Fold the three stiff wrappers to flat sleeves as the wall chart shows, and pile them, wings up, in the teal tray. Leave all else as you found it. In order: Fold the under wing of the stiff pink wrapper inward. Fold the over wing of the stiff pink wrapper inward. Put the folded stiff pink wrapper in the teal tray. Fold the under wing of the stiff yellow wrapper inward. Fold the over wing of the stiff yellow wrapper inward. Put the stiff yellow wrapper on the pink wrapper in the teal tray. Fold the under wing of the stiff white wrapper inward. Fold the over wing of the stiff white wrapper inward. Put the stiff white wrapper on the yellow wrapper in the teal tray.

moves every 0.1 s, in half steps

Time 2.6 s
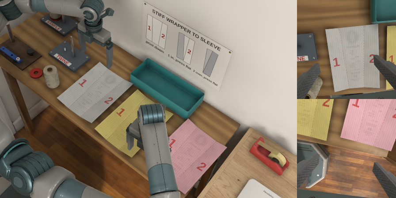C553 R515797406500600500582500443128e521751324 L462794517500600500582500443128e380738533

R498498500 L496498500
B501497500
B503488500
B505475500
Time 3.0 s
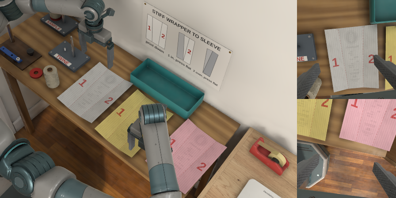C553 R517797405500600500582500443128e522751323 L464793516500600500582500443128e381738533

B508462500
B510452500
B512444500
B513439500
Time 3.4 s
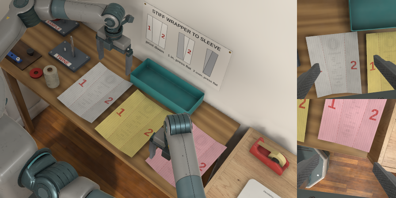C553 R538797396500600500582500443128e540751316 L485794507500600500582500443128e399738525

B514436500
B513437500
B513439500
B512445500
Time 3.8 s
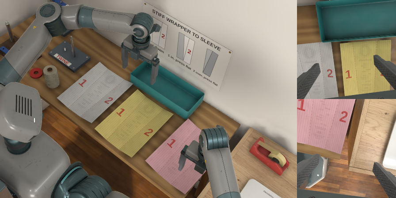C553 R563797386500600500582500443128e565751305 L510794497500600500582500443128e424738514

B510452500
R494496501 L496498502 B508462500
B505473500
B503487500
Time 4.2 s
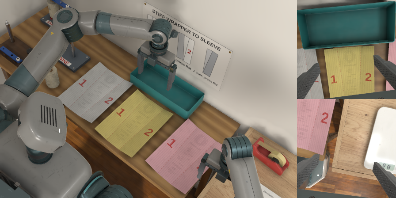C553 R576798380499600500582500443128e581750298 L524794491499600500582501443128e439738508

hold
hold
hold
hold
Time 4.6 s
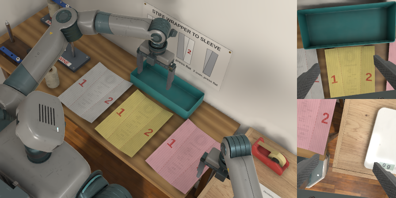C553 R575797380500600500582500443128e581750298 L522793492500600500582500443128e440738508

hold
hold
hold
hold
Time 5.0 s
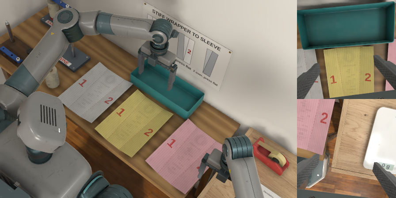C553 R576797380500600500582500443128e582751298 L523794491500600500582500443128e441738507

hold
hold
R498500504500500500460 L498500496500500498460
R497506526505502507460 L506508483495500493460
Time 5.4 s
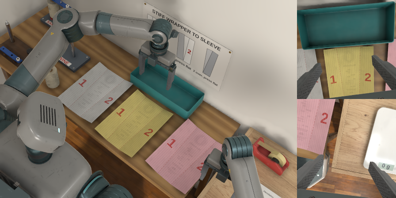C553 R576797380500600500582500443092e582751298 L523794491500600500582500443104e440738507

R498514554511504513460e511490525 L516518464489502487460
R499524586518506520460e518492540 L527530441484504478462
R498530610521506524460 L536538423479504474500
R496534626525506529460 L541542414477504469500
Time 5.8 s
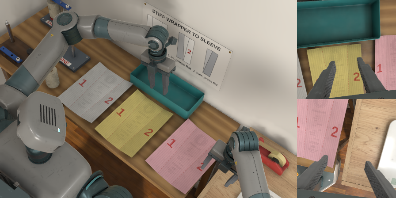C553 R576802395487599509579516441088e584749304 L529799481512599490580484442051e439744509

R498534631527508531500 L542542410475504467500
R498534633529508531500 L542542410475504467500
R500532631529508529460 L540540412473504467500
R500532633529508529460 L542540410473504467500e493580509
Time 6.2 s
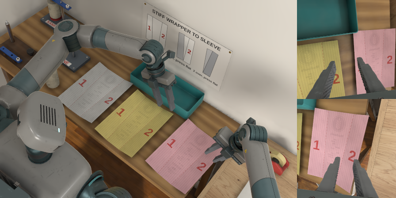C553 R576808418470592524571539442016e588746315 L537807466531592476573461444051e438756512

R500530629527508529469 L540538414475504467500
R500526611523508525500 L534532425479502472500
R501518585518506518500 L524524442482502478500
R499508550513504511500 L514512465
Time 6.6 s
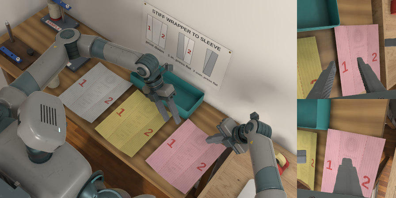C553 R576813436458583536562555445000e591747327 L543813454544583466565444449051e437768513

R497500524
hold
hold
hold
hold
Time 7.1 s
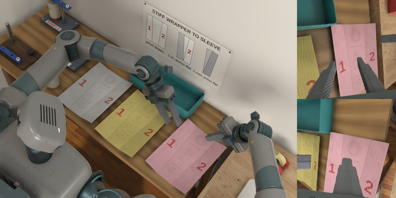C553 R576813438457582538561557446000e592748328 L543813453545582464564443449051e437771513

hold
R496496498 L496498500
R494496497
L496496500
L496496500
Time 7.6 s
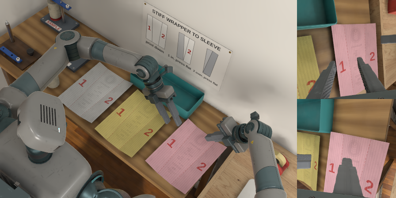C553 R576813437457582538561557446000e592748328 L543813453545582464564443449051e437771513

hold
hold
R498520500 L498512498
R498542502 L502526496
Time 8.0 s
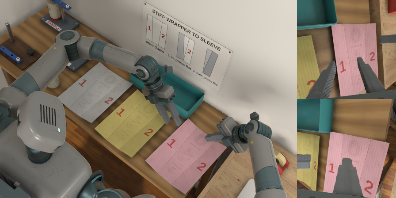C553 R575815437457582538561557446000e592748328 L543814453545582465564443449051e437771513

R498566502500502500500 L502540496
R498574502 L507544495
R498570500 L513550489
R498560500 L520554480
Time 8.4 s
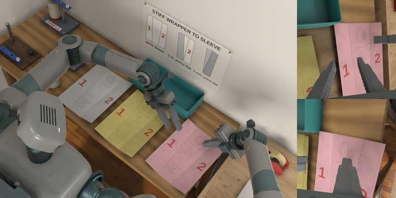C553 R576827438457582538561558445000e592753329 L545822452545582464564443449051e438776512

R498546500 L522548478
R498538500 L520538480500500498500
R498522500 L516520486
L511506487
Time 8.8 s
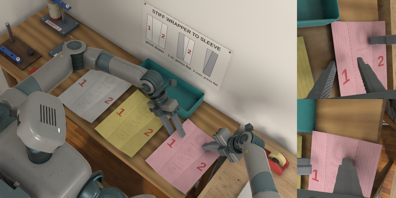C553 R576832438457582539561558446000e593755330 L549828448545582464564443449051e442780509

L513484487
L518466484e525472489
Re502510504 L529454477505500507500
L538452468511500513500
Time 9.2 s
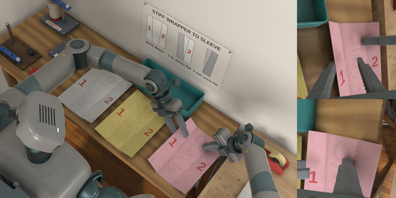C553 R576832438457582539561558445000e593755330 L552823446543583466565445448051e446777507

L545462461516500520500
L549476457520500522500
L546500461523500527500
L540520466523500527500
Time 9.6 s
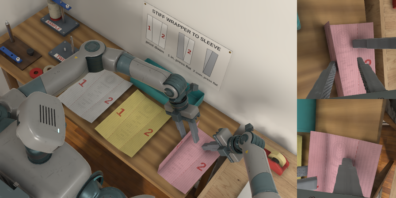C553 R576832438457581539561558446000e593756330 L561820439530592476572461442051e462766495

L524536480516500520500
L509544491
L500544500
L496544502
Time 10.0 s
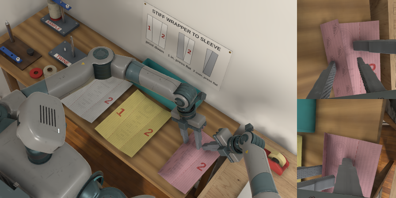C553 R576832438457581539561558445000e593756330 L563827437524595480574469441051e470765487

L498546502
L498548500e498524500
L498536500e500520498
R498506500 L498532500e500516498
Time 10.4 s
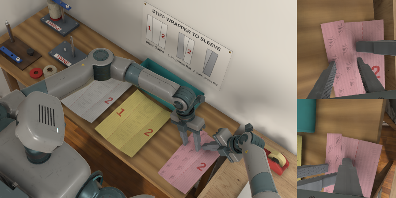C553 R576832438457582539561558446000e593756330 L563831437524595481574469440050e470767487

R498494500 L498530500500500500500
R498478498
R499450494
R503428486
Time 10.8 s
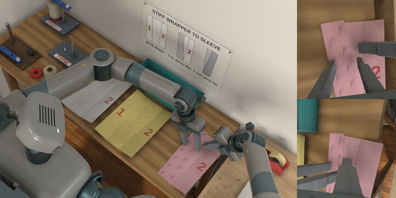C553 R576828437457582539561558445000e593755329 L563831437523596482574471440050e471767486

R510436463500502500500
R519456440500506500500 L498526500
R525478420500508500500 L498510500
R525486416500506500500 L498490500
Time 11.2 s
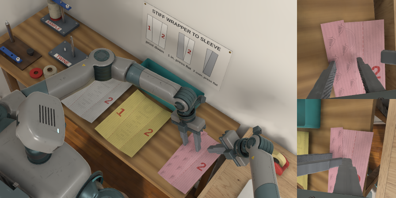C553 R579820427459582540559558443000e590755319 L563831437523596482575471440050e471767486

R522492428498506500500 L498472500
R514492445 L496456500
R506492466 L496458500
R500496484500500500500 L496474500
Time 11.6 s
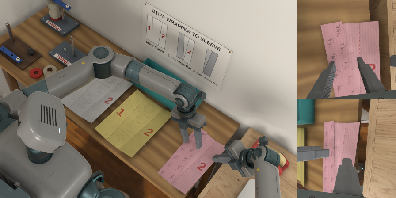C553 R582819418460582541558557442000e587758309 L563825437524595481574469441051e470764487

hold
hold
R498498500
R498498500500500500540 L498498502498500498460
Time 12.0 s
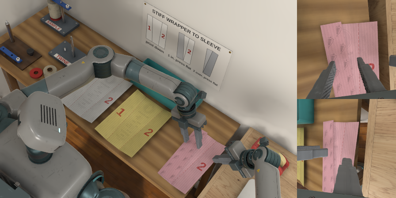C553 R582820418460582541558557442000e587758308 L563825437524595481574469441050e470764487

R498498500500500500540 L499498512493502493460
R498500500500500500540 L499500524488504485463
R498500502500500500540 L502502536482504480500
R498500502500500500540 L501502542479504476500
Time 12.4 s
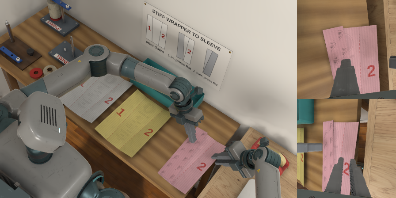C553 R582820418459582541558557442030e587758308 L564825441532591473570459442000e465768492

R498500502500500500536 L503502543477506475500
R496504502 L504504541479506476500
R487520509 L503518528484504482500
R478538518e508496521 L500534516491502489500e479540512
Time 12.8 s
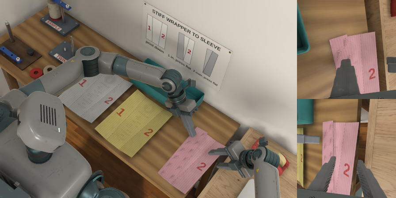C553 R582822419459582541558557442051e587759309 L564827448542582462562443446000e456778500

R476544521 L498542504e492532501
R478538520 L498538500
R480522516 L496524500
R482506514
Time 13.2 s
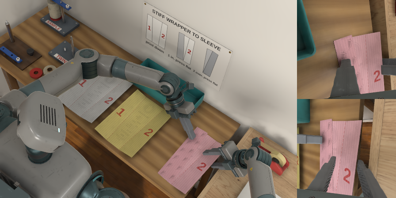C553 R578828422459582541558558442051e589758312 L565832448544581461561442446000e454782500

R484484514
R482466518498500498500
R473452527495500493500
R464452536489500489500
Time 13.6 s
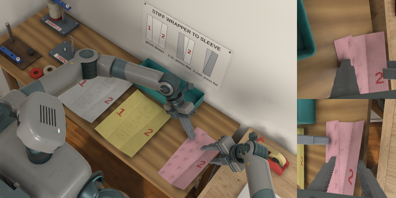C553 R575823425461583539559555441051e589756315 L565832448544581461561442446000e454783500

R457462544482500484500
R453478547478500480500
R455500545475500475500e515442606
R462520538475500475500e511448606
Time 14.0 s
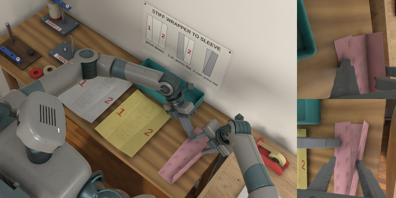C553 R567820433472592527565539435051e592748328 L564832448544581461561441446000e454783500

R475536523482500482500e506466579
R487544511
R496542502
R498540498
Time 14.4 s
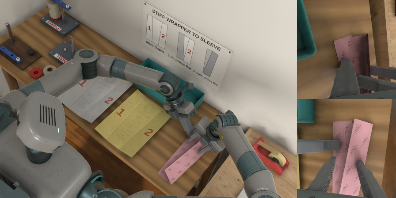C553 R565827435478595522567531432051e592744338 L564832448544581461561441446000e454783500

R500544498
R498546500
R498536500
L496508500
